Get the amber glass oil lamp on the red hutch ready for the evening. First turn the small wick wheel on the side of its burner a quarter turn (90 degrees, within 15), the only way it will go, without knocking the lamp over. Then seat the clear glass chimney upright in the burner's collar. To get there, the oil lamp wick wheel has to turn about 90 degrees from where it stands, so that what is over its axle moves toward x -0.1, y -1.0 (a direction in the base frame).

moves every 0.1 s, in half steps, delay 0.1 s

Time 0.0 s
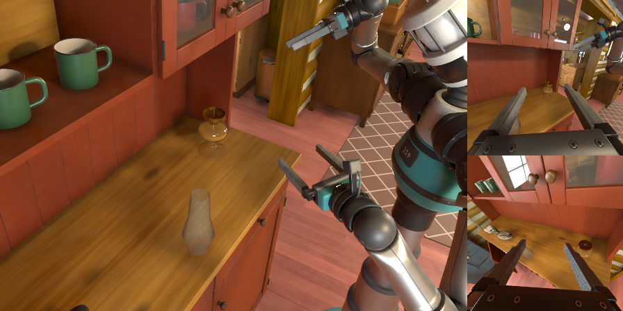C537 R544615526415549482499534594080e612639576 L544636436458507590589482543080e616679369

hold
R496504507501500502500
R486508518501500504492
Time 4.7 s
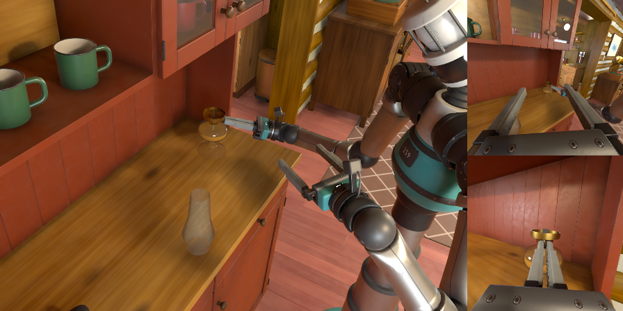C537 R507703567401485502502500600005e614696521 L544636436458507590589482543080e616679369

R500498500480498501500
R500498500469498502500
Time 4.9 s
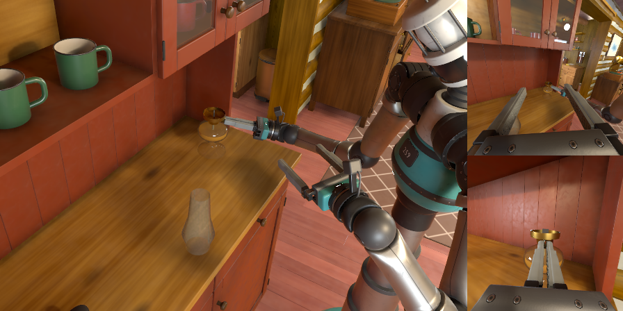C537 R507703567401485503501507600005e614696521 L544636436458507590589482543080e616679369

R500498500463498502500
R500498500461496502500
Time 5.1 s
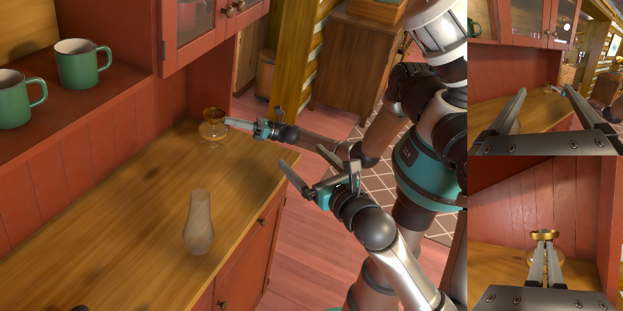C537 R507703568401485504501521598005e615696521 L544636436458507590589482543080e616679369

R500498500462496504500
R500498500462496504500
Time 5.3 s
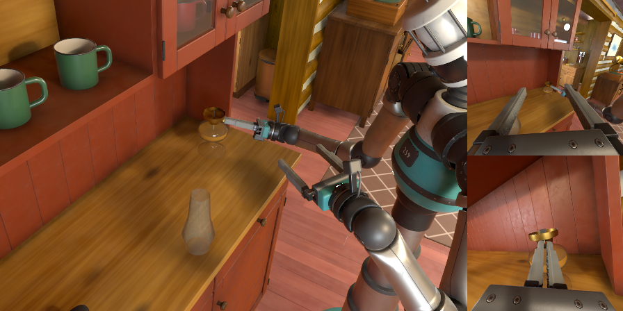C537 R507703568401485505499534594005e616696522 L544636436458507590589482543080e616679369

R499498498462498504500
R499498498462498504500
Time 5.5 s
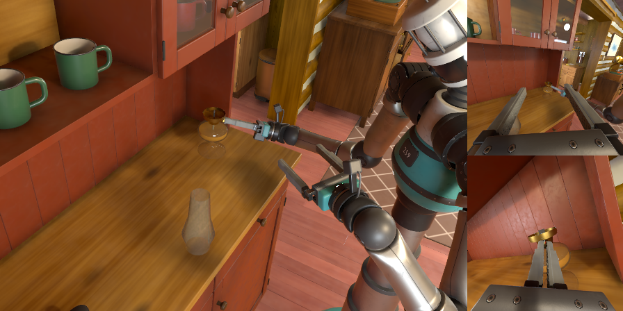C537 R507703568401485506498547588005e617696522 L544636436458507590589482543080e616679369

R500498500462496504500
R500498500462496506500
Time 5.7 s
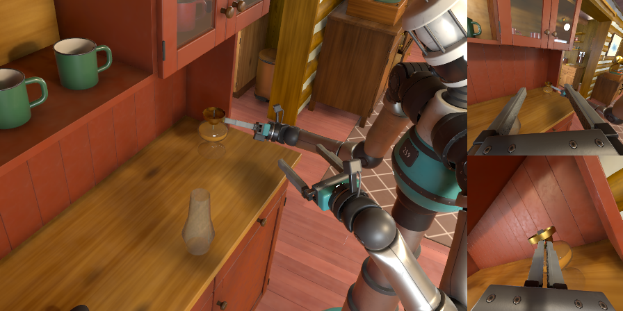C537 R507703568401485507497559580005e618696522 L544636436458507590589482543080e616679369

R500498500462496506500
R500498500462496504500
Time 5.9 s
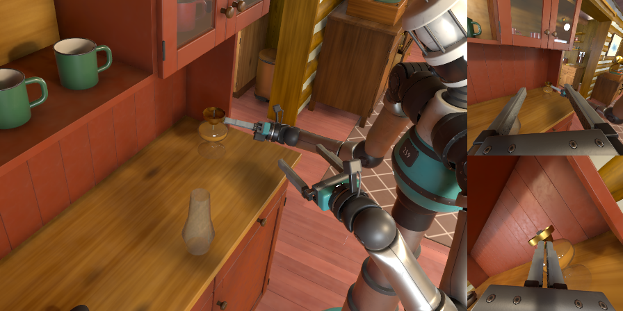C537 R507703568401485508495570571005e618696522 L544636436458507590589482543080e616679369

R500498500462498504500
R500498500462498506500
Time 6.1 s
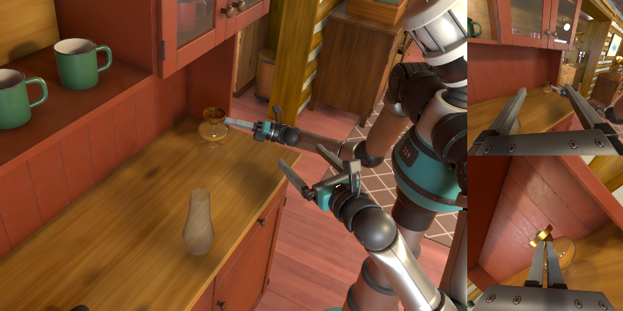C537 R507703568402486509494580560005e619696523 L544636436458507590589482543080e616679369

R500498500462496506500
R500498500462496506500
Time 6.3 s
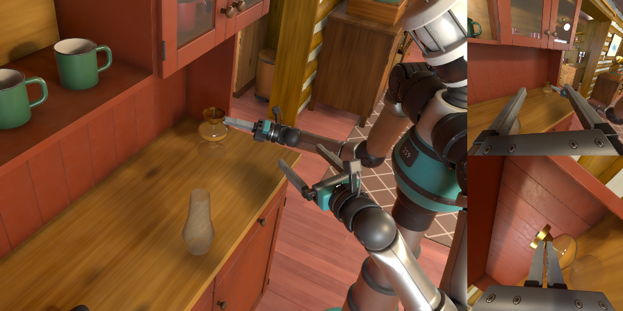C537 R507703568402485510492587548005e619696523 L544636436458507590589482543080e616679369

R500498500462498506500
R500498500462498506500
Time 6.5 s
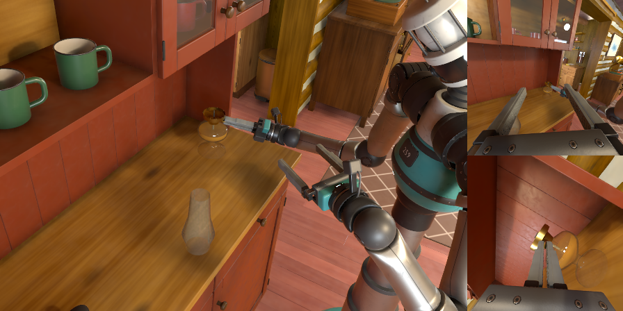C537 R507703568402485511491592539005e620696523 L544636436458507590589482543080e616679369

R500498500463496508500
R500498500463496508500
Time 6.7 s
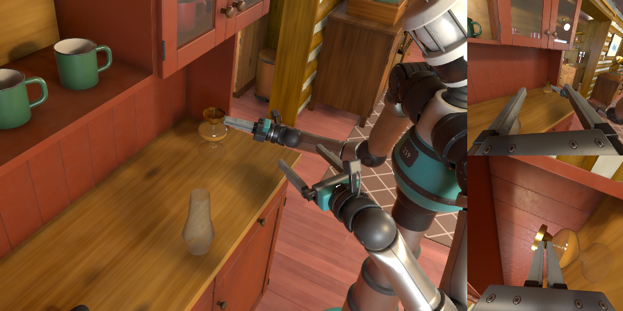C537 R507703568402485513488597522005e621696523 L544636436458507590589482543080e616679369

R500498500467496507500
R500498500474498505500
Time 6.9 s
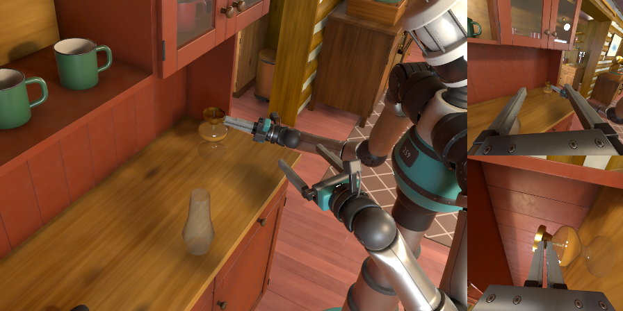C537 R507703568402485514486599510005e621696524 L544636436458507590589482543080e616679369

R500498500481498505500
hold
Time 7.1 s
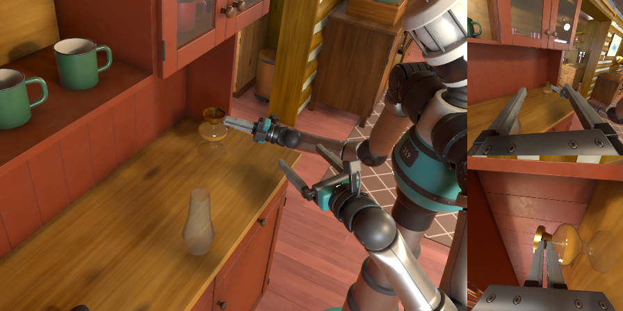C537 R507703568402485514485599502005e621696524 L544636436458507590589482543080e616679369

R500498500497500503500
hold
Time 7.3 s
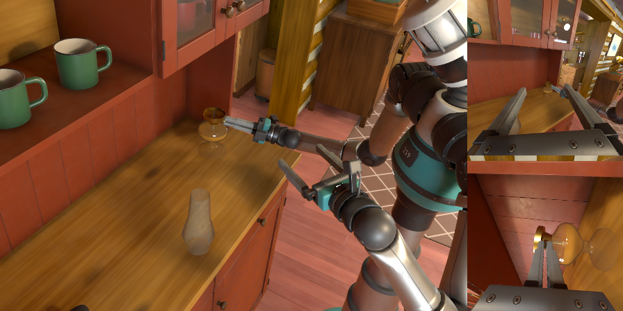C537 R507703568402485514485599501005e621696524 L544636436458507590589482543080e616679369

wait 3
R500496500
hold
hold
R500496500501500502510
R500496500501500502509
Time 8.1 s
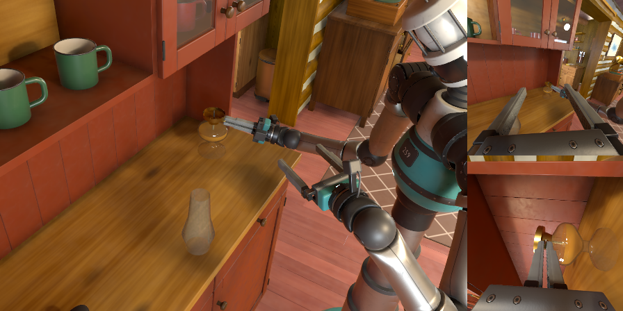C537 R507703568402485514485599501005e621696524 L544636436458507590589482543080e616679369

hold
hold
